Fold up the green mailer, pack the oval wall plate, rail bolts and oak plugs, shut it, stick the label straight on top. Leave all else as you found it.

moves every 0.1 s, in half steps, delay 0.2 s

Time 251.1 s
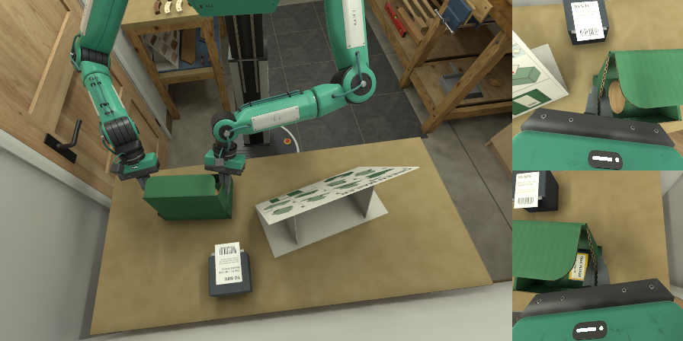C564 R409687325504583444400499492003e357645434 L464686325498582443400500504002e557638384

R511522522462526494500 L489522523462474503500e468532529
R506524522458512496500 L496524524459488502500
R503526523459506498500 L498524523460494500500
R501528520460504500500 L499526521461498497500
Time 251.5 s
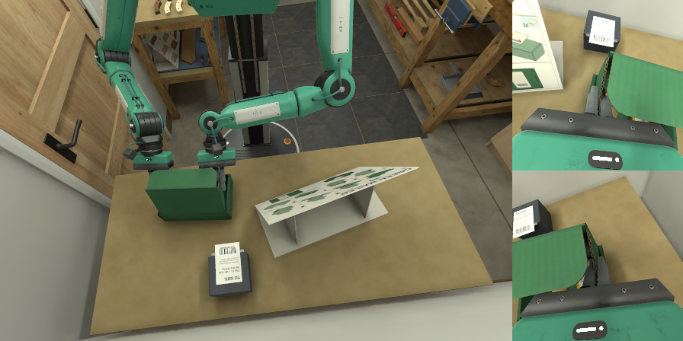C564 R411690328498567426400503506003e365654450 L462690328505566425401496489002e550644390

R500528518461502502500 L500528518462500496500
R498528514463498502500 L503528516464504495500e487514515
R498526514469496504500 L504526513468506494500e489508510
R501520511482496504500 L504518509482504495500
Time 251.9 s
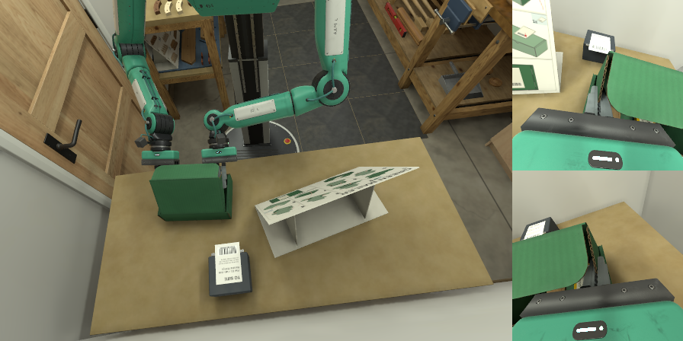C564 R411696331499539408400504503003e376660467 L462695332505539408400495493002e549649395

hold
R502506504
L501504502502500499500
hold
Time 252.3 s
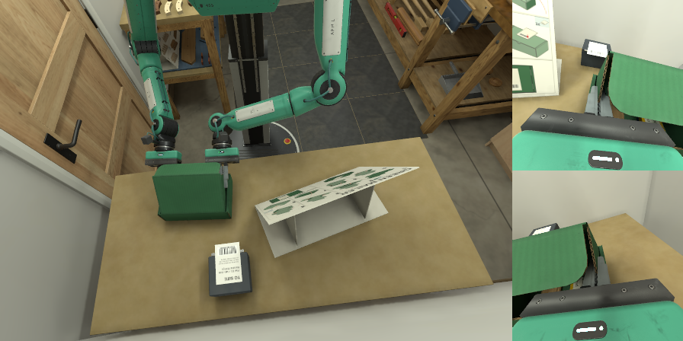C564 R411697332499533406400503502002e384662472 L463696333504534406400496494002e548649396

L501500502500500500500
hold
hold
hold
L501498502500500500514
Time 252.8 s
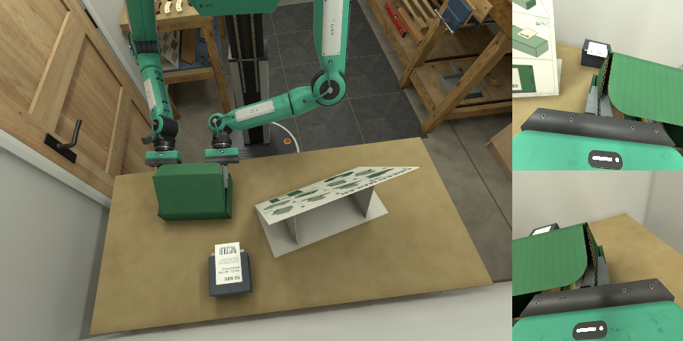C564 R411697332499533406400503502002e383662472 L463696333504533406400496494002e548649396

hold
hold
hold
L502500504
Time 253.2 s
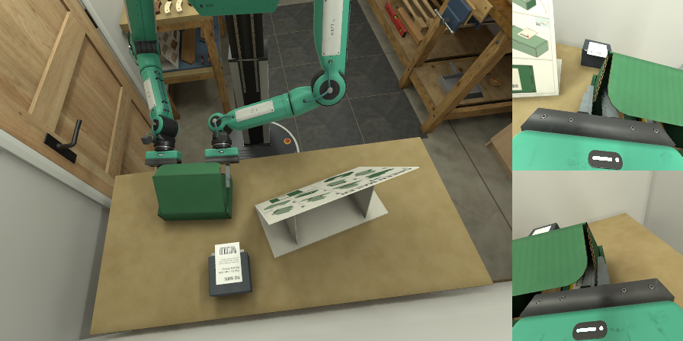C564 R411697332500533406400503502002e383662472 L462696333504533406400496494016e548649396

L502494526502500499500
L500484558
L497474584e511512517
L498468595e509512518
L513458590510504497500e529506513
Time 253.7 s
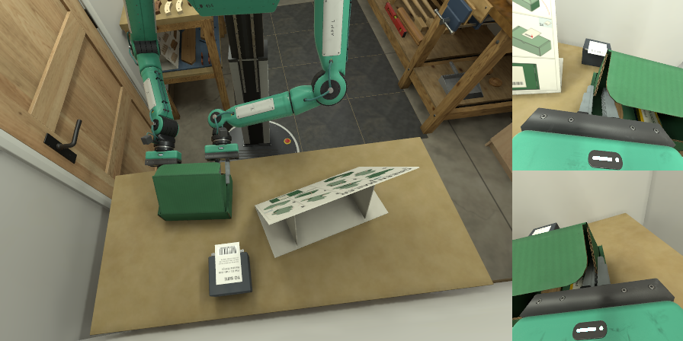C564 R411697332500533406400503502002e383662472 L462694340504535406400496494016e550651399

L536452578524508495500e556496506
L534438546536506496500e548484490
L507422514544504498500e516478474
L479414488547502501500e481476461
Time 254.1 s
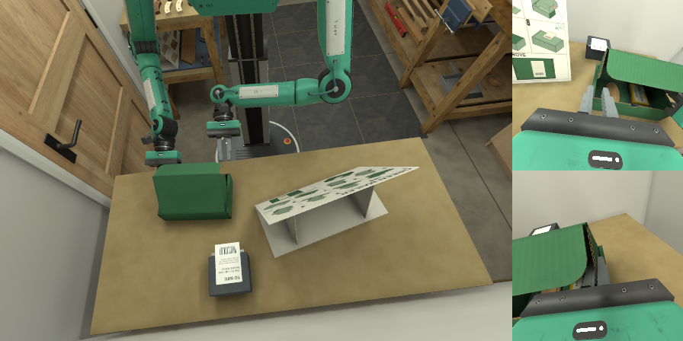C564 R411697332500534406400503502002e383662472 L467684358502548412400499498016e559651400

L462416476547504501528e460474455
L447436464547510501500
L431466451547518501500
R501506502502502499500 L423490442547526501500
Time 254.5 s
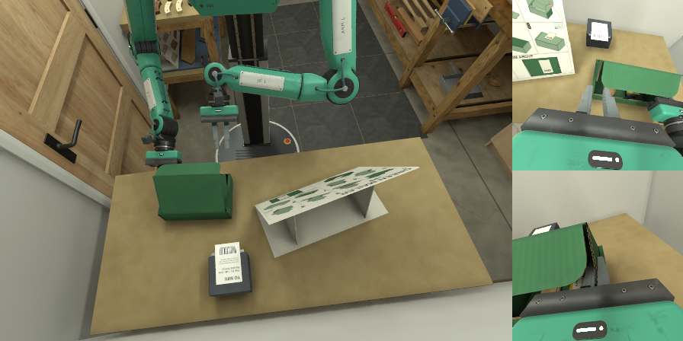C564 R411697332500534406400503501002e383662472 L461669355499572431400499500041e552646392

L418502442546528504500
L418508442545528505500
L420508441544530503500e420450459
L427520447539528503500e421448465
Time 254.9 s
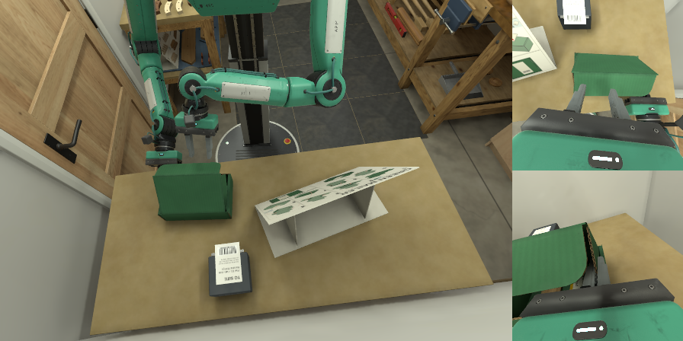C564 R411697332499533406400504502002e384662472 L443667342488593464402495520044e537639385

L438536455533522504500
L462538472521514503500
R498504501503500501514 L486526489
L502514499
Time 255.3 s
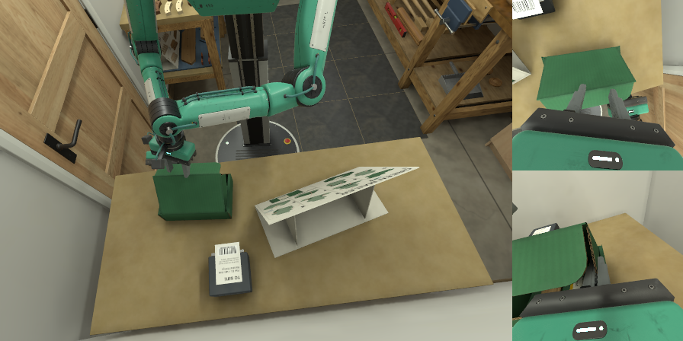C564 R411697332499533406400504502002e384662472 L429673332483598491407487533044e522631380

R501500502 L505508502498500501500
R502492526 L504506505
R502480559 L504506507
R502470586 L504510509
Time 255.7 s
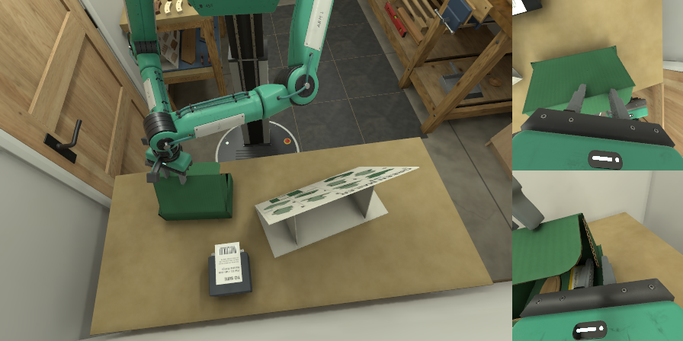C564 R411697333499534406400503502016e383662473 L429675332482598491407486534044e521631381

R502466595e484474577 L504512512
R522468590508498503500 L504514512
R547474577519494506500 L504514512
R548486552517492507500 L504512509
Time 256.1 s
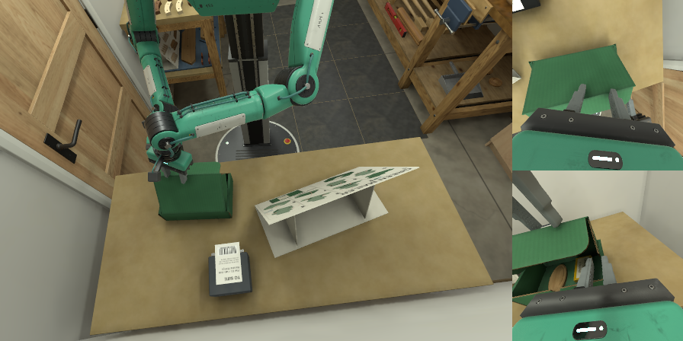C564 R412690352500537407400503502016e379656489 L429677334482598491407486534044e522633381

R525496523509496505500 L504508505
hold
hold
hold
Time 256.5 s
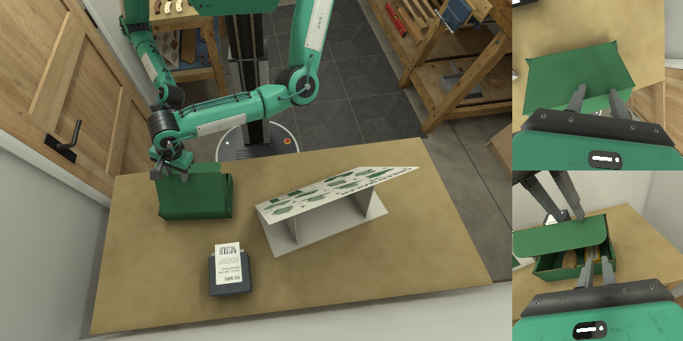C564 R418689358501544410400500499016e375653490 L429678335482598491407486534044e522633382

hold
hold
R502500499
hold
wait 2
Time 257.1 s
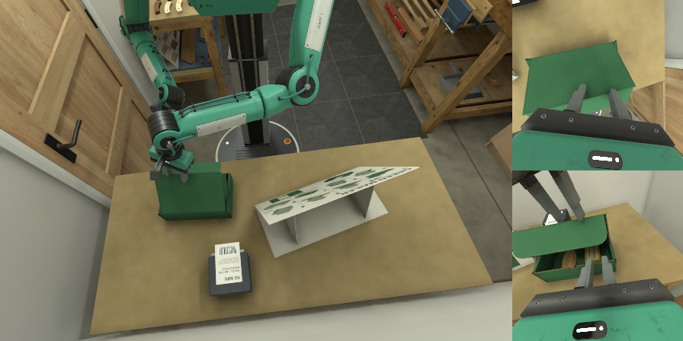C564 R418689358501544410400500499016e375653490 L429678335482598491407486534044e522633382

R535486494511498499500 L506512508
R570476488520498499500 L507520514
R582488482516498501500e527534429 L507524514
R574508483e549534449 L508520512
R552514483 L506516508
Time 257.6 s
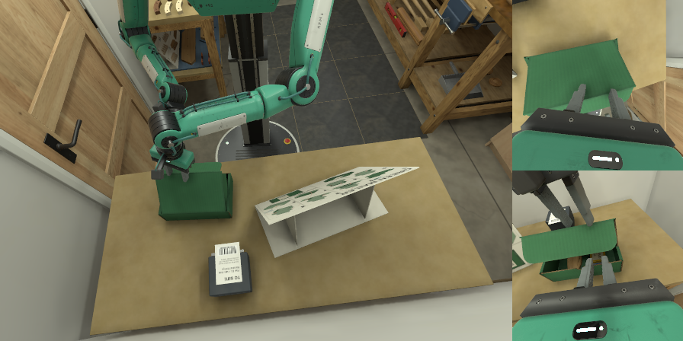C564 R429686355502552415400500498016e377657480 L429680337482598491407486534045e523635383

R530512483 L504510507
R513522480 L503508505
R505532478 L503508505
R503534479 L504510507
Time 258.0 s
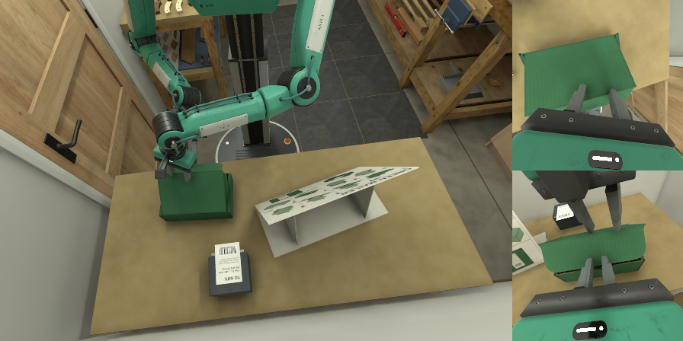C564 R436689352502553415400500498016e383661476 L430682338482598491407486534044e523636384

R504532480 L502512508
R502530486 L502516513
R501526493 L501522515
R501516502 L503530519
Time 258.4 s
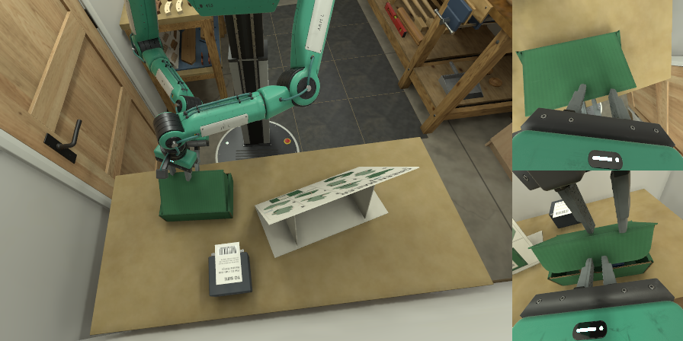C564 R436697347502553415400500498016e386663473 L430684339482598491407487534044e524637385

R499504512 L501536520
R497490526 L501540520
R492478538502500499500e479490517 L502540517
R477470549504500500500e460480522 L502538513
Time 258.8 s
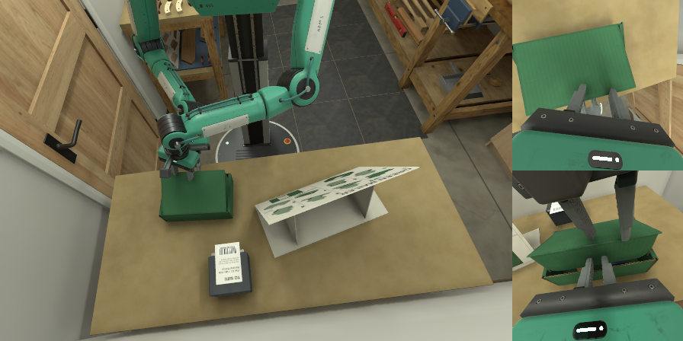C564 R436698349502553415400500497016e386662475 L430691342483598491407487534044e524640388

R460464555507500501500e443470526 L503534510
R442466551509500500500e429462519 L502530508
R435472536509500500500e427460509 L503526505
R456482519e453474499 L502520504
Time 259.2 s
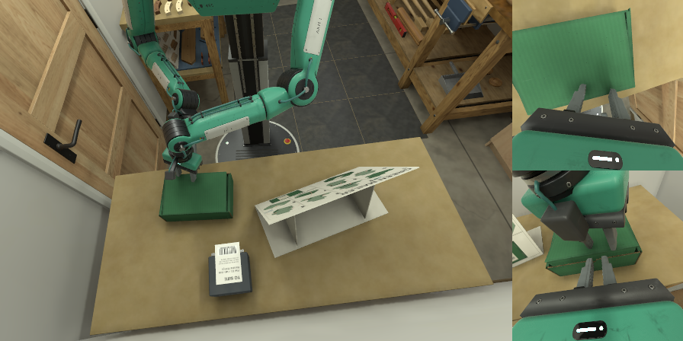C564 R428691359502557418400500497016e375656482 L430699344483598491407487534044e524642390

Re483492493 L501514502
L501512502
R503500501 L504510503
L502508504
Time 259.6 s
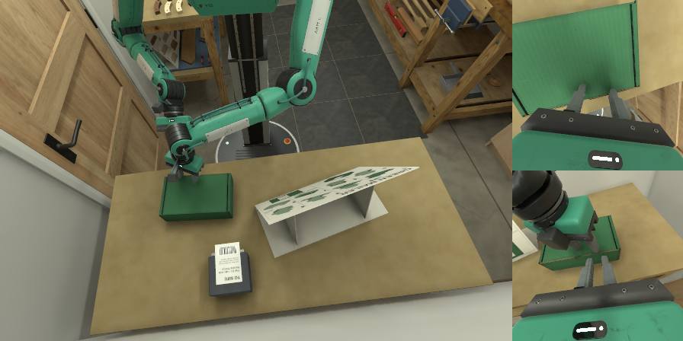C564 R423689361503559419400501497016e369652483 L430702344483598491407487534044e523643391

hold
hold
L513466503501498502500
L526430503500496500500e532490480
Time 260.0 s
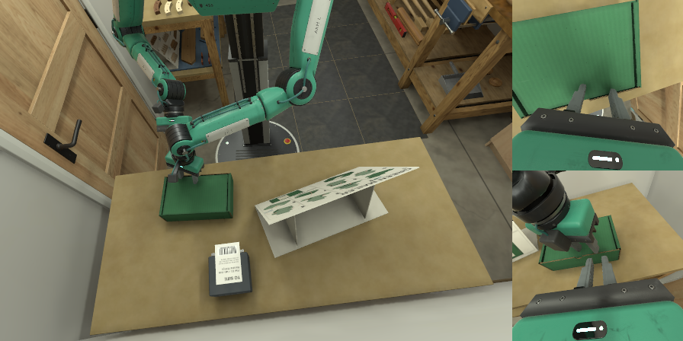C564 R423689361502559419400500497016e369652483 L430702344483598491407487534044e523643391

L559434502499492498500e557494481
L590464502498488496500
L611486503498486496500
L613492503497486495500
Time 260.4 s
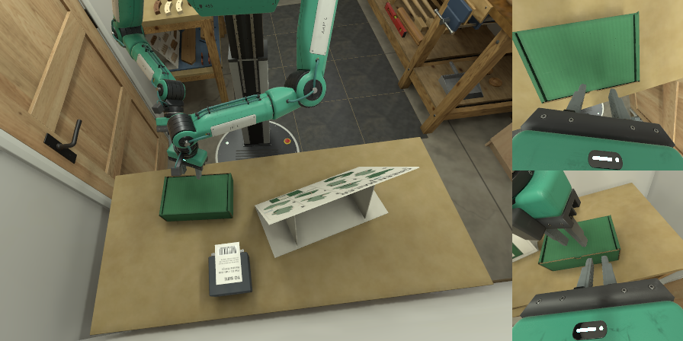C564 R422689361502559419400501497016e369652483 L440692344485598489405489529044e534643389

L613494503499486494500
L608496502499486494500
L610494502499486494500e587498513
L611494503497486495500e585494514
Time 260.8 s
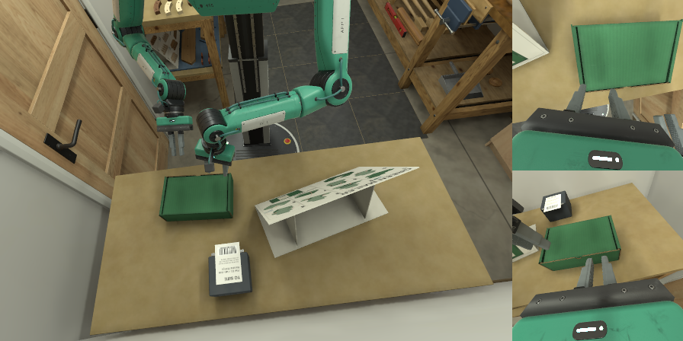C564 R423689361502559419400500497016e369652483 L466690344490599486402493518044e553646392

L611494503497486495500e583494519
L609496504499484494500e579492524
L608496502499486494500
L604496507497486495500
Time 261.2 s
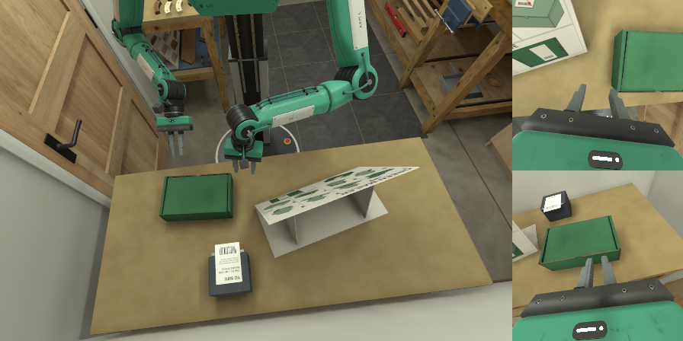C564 R423689361502559419400500497016e369652483 L486689344495599484400496509044e572645397

L580496532498490496500
L551496562498494496500
L523498587
L506500602
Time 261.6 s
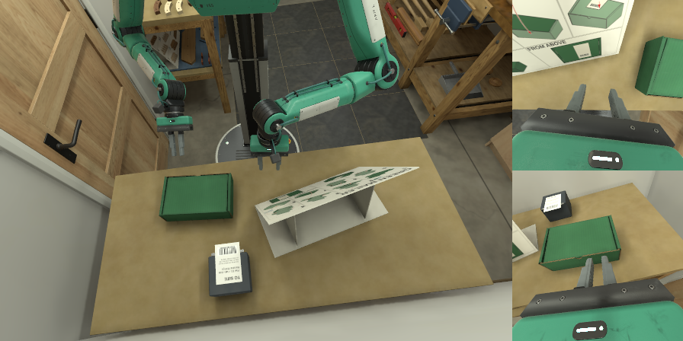C564 R423689361502559419400500497016e369652483 L504688352499598482400499501044e586644405

L499500607e520512541
L499500603502500499500e518510536
L500500564
L499500525
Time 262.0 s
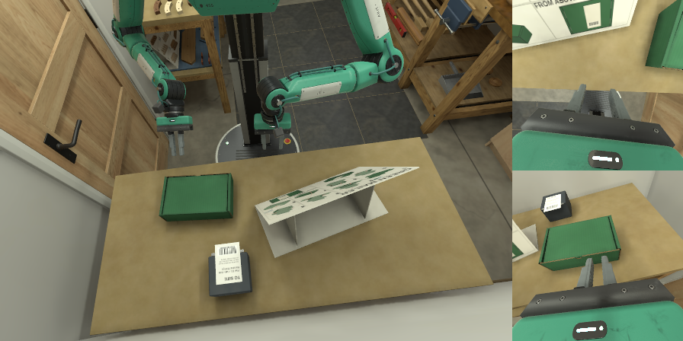C564 R423689361502559419400500497016e369652483 L504688371499598482400500501044e591647414

hold
hold
L501500502
hold
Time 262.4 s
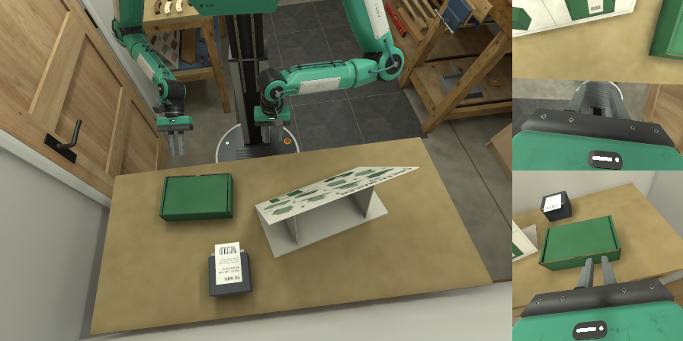C564 R423689361502559419400500497016e369652483 L504688374500598482400500501044e591647415

hold
L501502502
hold
hold
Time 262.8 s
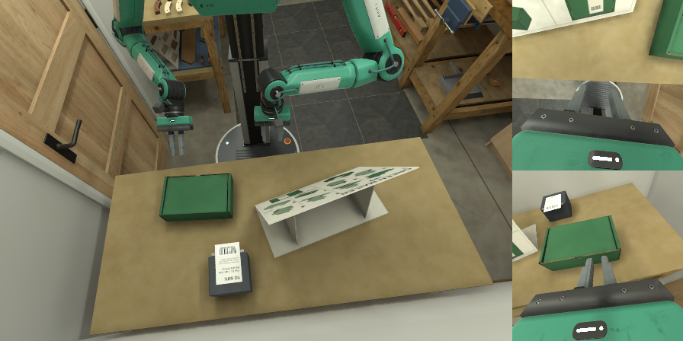C564 R423689361502559419400500497016e369652483 L504688374500598482400500501044e592647415

hold
B503499501
B512496505
B526493511
B539490517
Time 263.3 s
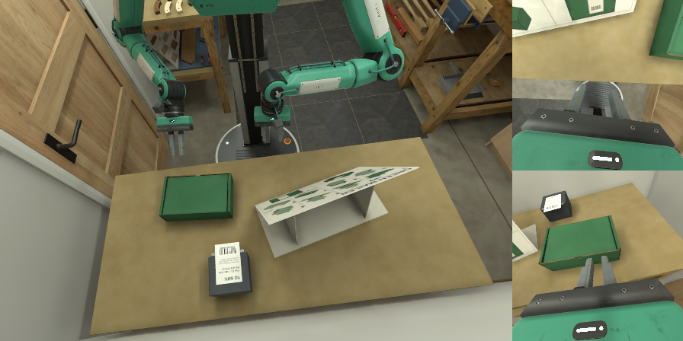C564 R423689360503558419400500497016e368652480 L505688373500598482400500501044e591647414

B549487521
B555485523
B557485524
B555485524
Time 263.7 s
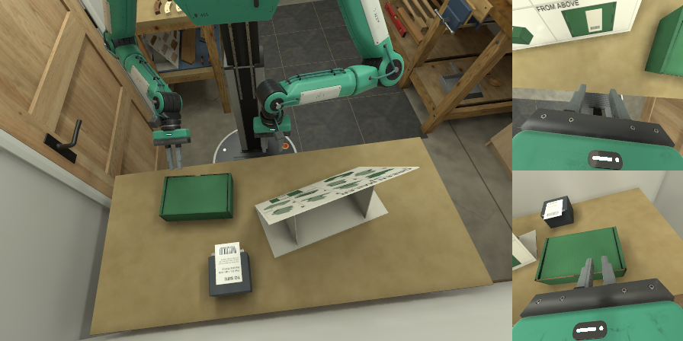C564 R423689340507558419400501492016e363653454 L504689357501598482400500496044e589647401

B550486522
B541489518
R499496507 B530492513
B516495507
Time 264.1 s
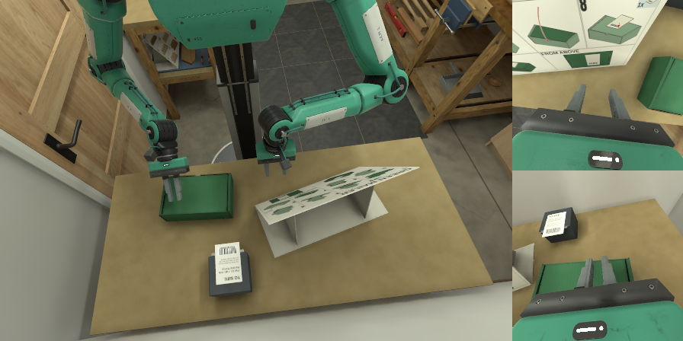C564 R427690312513559420401501485016e359653426 L507689335502599483401500489044e588647387

hold
hold
hold
hold
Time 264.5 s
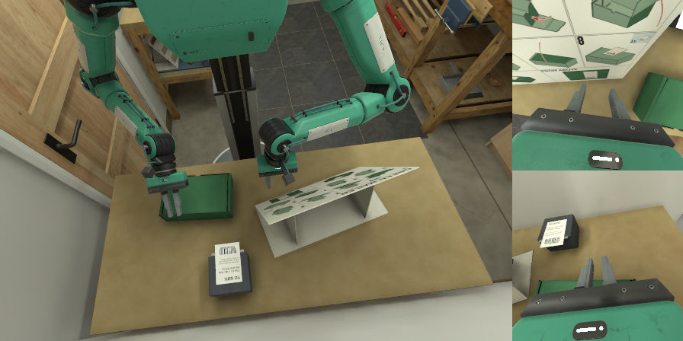C564 R428689308513559420401500484016e358652421 L508689331502598483401500487044e588647385

hold
hold
hold
hold
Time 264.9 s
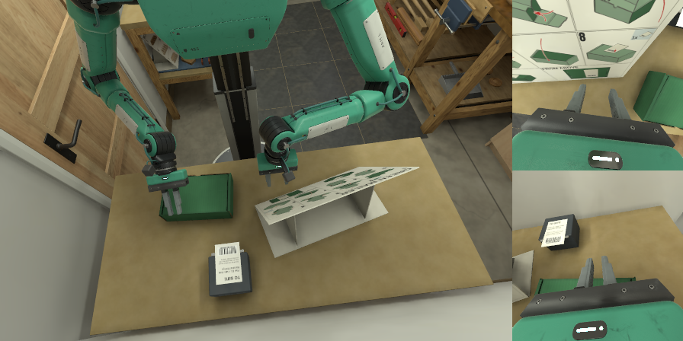C564 R428689308513559420401500484016e358653420 L508689331502598483401500487044e588647384

hold
hold
R511496486528500493514
R523492471558498487500
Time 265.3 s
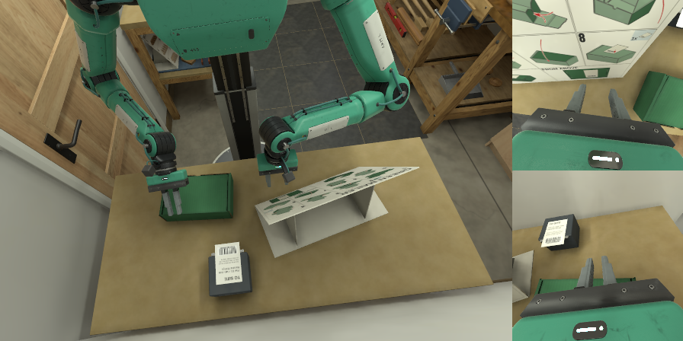C564 R428689308513559420401500484016e358653420 L508689332502598483401500487044e588647385

R532488464573494482500
R533488468576490478500
R532484471574486468500
R532480471568484458500
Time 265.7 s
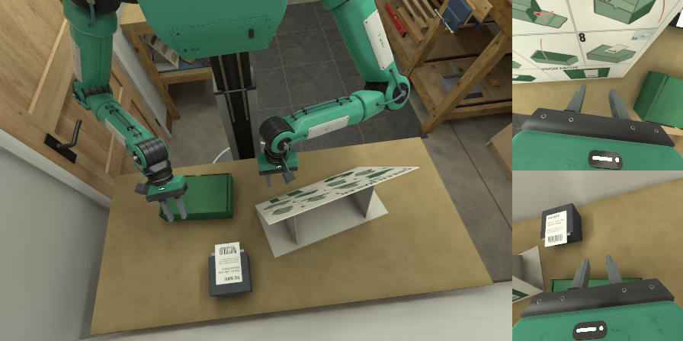C564 R433688302522583448402517485030e356653393 L508689331502598483401500487044e588647384

R532480471559484449500
R532480469550484440500
R532484469540486431500e546516466
R530484470530488425500e559526480
